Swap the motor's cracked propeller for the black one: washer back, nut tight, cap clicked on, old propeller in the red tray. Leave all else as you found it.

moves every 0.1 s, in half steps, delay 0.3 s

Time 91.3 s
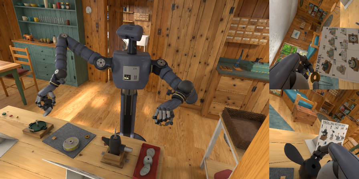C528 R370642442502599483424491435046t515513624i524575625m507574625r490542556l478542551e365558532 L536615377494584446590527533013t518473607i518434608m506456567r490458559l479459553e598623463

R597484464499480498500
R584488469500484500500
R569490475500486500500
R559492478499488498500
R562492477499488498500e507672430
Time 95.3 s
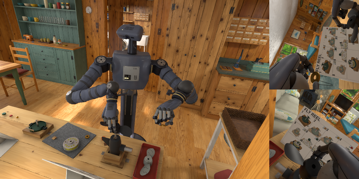C528 R478644403514599492486493401046t515513624i524575625m507574625r490542556l478542551e404631455 L536615377494584446590527533013t518473607i518434608m506456567r490458559l479459553e598623463

R500544500t501519497i499490498
R500538500
R501528502
R501518502
R500512500
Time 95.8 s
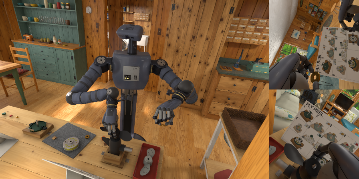C528 R478655403514599492487493401047t515513624i524575625m507574625r490543556l478542551e402635458 L536615377494584446590527533013t518473607i518434608m506456567r490458559l479459553e598623463

R500508500
hold
Rt502518498i498491499
R500502500503500501500
hold
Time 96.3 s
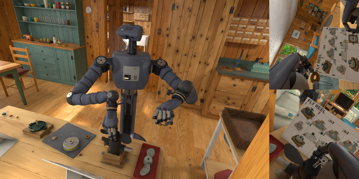C528 R478658403514599491486493401047t515513624i524575625m507574625r490543556l478542551e402637460 L536615377494584446590527533013t518473607i518434608m506456567r490458559l479459553e598623463

hold
Rt502514499i499493499m499494499
Rt501505500i500498500m500498500
Rt500499500i500501500m500501500
Rt500498500i500502500m501502500
Rt500497500i500503500m500503500
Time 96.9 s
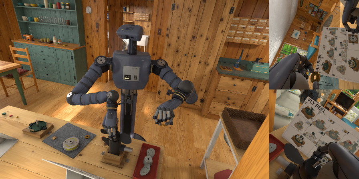C528 R478658403514599492487494401047t515512624i523575625m506574625r490543556l478542551e402637459 L536615377494584446590527533013t518473607i518434608m506456567r490458559l479459553e598623463

Rt500496500i500504500m500504500
Rt500497500i500505500m500508500r500499504l501498502
Rt500501500i500504500m500506500l501497503
Rr500498507l501498506
Rr500499503
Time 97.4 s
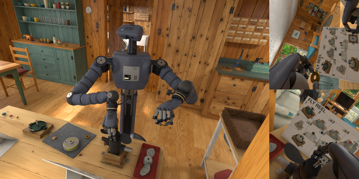C528 R478658403514599493487494401058t515508624i524581625m507580626r490542556l478541551e402637459 L536615377494584446590527533013t518473607i518434608m506456567r490458559l479459553e598623463

Rr500500502l500500503
Rr500500502l500500502
R500498500
R500488500t500501500r500500502l500500502
R501474502r500500502
R501456502
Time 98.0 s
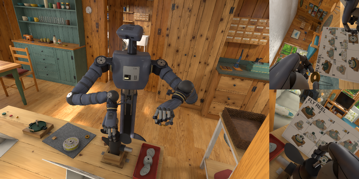C528 R478658403514599492487494401058t515510624i524583625m507583626r490541563l478539558e402637459 L536615377494584446590527533013t518473607i518434608m506456567r490458559l479459553e598623463

R498444501500498500500
R497438504500496500500l501500500e499468482
R492442511501494502500 L497500502502500499500
R480458530501490502500 L483504507504498500500
R466478549502482503500 L465510515509494500500
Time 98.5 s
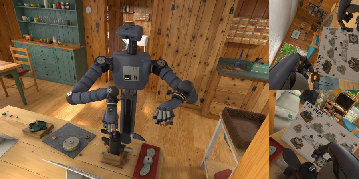C528 R477647403514599492487494401058t515510624i524583625m507583626r490541565l478539559e403631456 L536615377494584446590527533013t518473607i518434608m506456567r490458559l479459553e598623463

R452504566503476505500 L437516526515490498500
R446526576503474505500 L417522535521486497500
R448548575503472505500 L408526540524484498500
R454562569501472506500 L406528541525482500500t501495498m500499499
R462574560501472506500 L410532539526482501500r500500499
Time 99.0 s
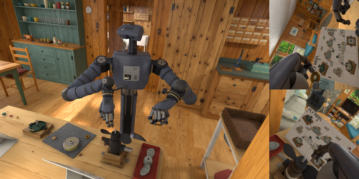C528 R469642415511599496503495400058t516510624i524583625m507583626r490541566l479539559e389629464 L526618381498589455588523541013t518473607i518434608m506456567r490458559l479459553e592623459

R468582553501470506500e438486583 L411532538524484502500m500499498l500500499
R473590542501470506500e451484573 L411534538524484502500
R477596533501472506500e465490561 L411538538524484502500t500497499i500503499m500501500
R481598524500474504500 L417542535524484505500m500501501r500500501l500500501
R486594517500476504500 L426544532523486503500m500501502
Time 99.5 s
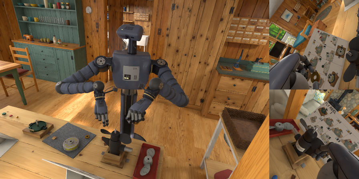C528 R457661433506600499531497405058t515510624i524583625m507583626r490541566l479539559e371628487 L500627393503597477580512559014t518473607i518434608m506455565r490458558l479459553e575625452

R494584510500480504500 L445544524518488504500
R498572505500484504500 L463542516514492504500r500500501
R500552504499488503500 L482534508506496503500m500500501l501501501
R501532502 L493522504503498501500
R501516502 L499510503
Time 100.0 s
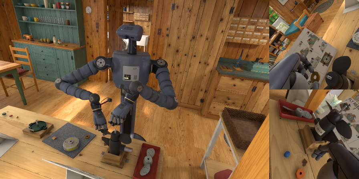C528 R453686438501600500552500414058t515510624i524583625m507583626r490541566l479539559e369630495 L480639402501600498571501570013t518473607i517434608m506456567r490458559l478459554e561630451

R500504500500500500500
hold
hold
R500510500t499504500i500496500m500495500 L502504499
R500520500t500505500i500495500 L502512499
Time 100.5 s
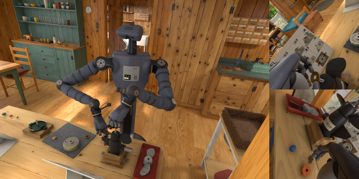C528 R453693438500600500555500417058t515510624i524583625m507583626r490541566l479539559e369631495 L479643403500600500570500571013t518473607i517434608m506456567r490458560l479460554e560631451

R500530500t500505500i500495500m500494500 L500520500
R500534500t500504500i500495500m500494500 L500524500
R500530500t500504500i500495500m500494500 L500526500
R501520502t500504500i500495500m500494500 L500526500
R501510502t500504500i500495500m500494500 L501524502
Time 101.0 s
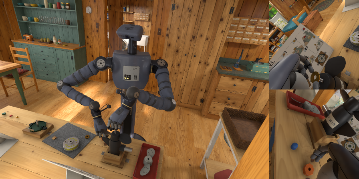C528 R453699438500600500555500417046t515516625i524577625m507576626r490541566l479539559e370634496 L479647403500600500570500571013t518473607i517434608m506456567r490458560l479460554e560633452

Rt500504500i500495500m500494500 L501522502e509506504
Rt500504500i500495500m500494500 L500518500
Rt500505500i500495500m500494500 L502514499
Rt500505500i500495500m500494500 L500512500
Rt499500500i500495500m500499500 L500508500
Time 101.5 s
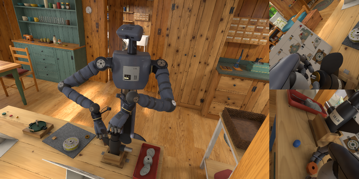C528 R453702438500600500555500417031t515522625i524569625m507567626r490541566l479539559e371635497 L479653403500600500570500571013t518473607i517434608m506456567r490458560l479460554e562636454

Ri500495500
Rt500504499i500499499m499497498
Rt501512498i500498499m499494498r500500499l500500499
Rt502517496i499496498m499492497r500500497l500500497
Ri499494499l501500497
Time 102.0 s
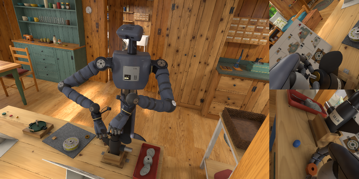C528 R453702438500600500555500417027t515521625i524563626m507564626r490541566l479539559e371635497 L479655403500600500570500571013t518473607i517434608m506456567r490458560l479460554e562636455

Rt501514497i499494498m500492497r500500497
R500498500t501514497i499493498m500491497r500500497l501501497 Lt499498499i500502499
R500490500 Lt500499500i500501500
R500476500500498500500t501515497r500500497l500500498 Lt500501500i500499500
R502456499500492500500i499493498r500501497l500500498 Lt500502500i500498500
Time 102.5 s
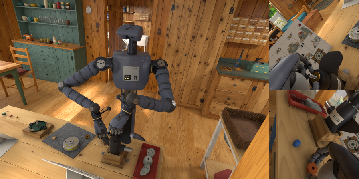C528 R453702438500600500555500417024t515524624i524564625m506564626r490541561l479539556e371635497 L479655403500600500570500571013t518473607i517434608m506456567r490458560l479460554e562636455

R501440497500484500500t501516496l500500498 Lt500504500i500496500
R502430495500474500500r500501498l500501498 Lt499508501i499492500m500500502r500501502l500500501
R504428495500468500500t501517496r500501498 L500498500t498513505i498485506m500500504r500502503l500500502
R507428492500466500500i498492498m500490497l500501499 L500490500t497513508i498486508m500500505r500501504
R509428488500464500500t501518495m500490496r499501499l500501499e494458473 L500478500m500500504r500501503l500500502
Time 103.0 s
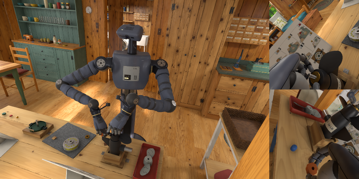C528 R454689438500600500565500424024t515524625i524564625m506564626r490541558l479540552e368627494 L479655403500600500570500571020t517478607i517429608m506456568r490458560l479460555e562636455

R512428484502464499500r499501499 L501462502r500500502
R513432482502464499500 L504450500498500501500t499501501i500500501m500500502r500500502l500500502
R515432478500464500500 L515450498494500501500t501500500
R518434474500464500500 L530456497491498500500
R523436471502464499500 L553468496488498502500
